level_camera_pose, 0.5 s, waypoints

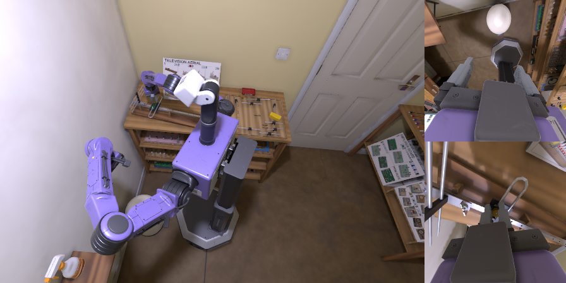R -350 1134 1089, 0 100 0, 90 0 44, 18. L -381 911 422, 0 100 0, 41 0 91, 94. Base. Camera 1233, 5 83 55, 100 -6 0
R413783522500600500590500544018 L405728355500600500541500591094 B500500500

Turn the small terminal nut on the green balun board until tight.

R415783522500600500577500437000
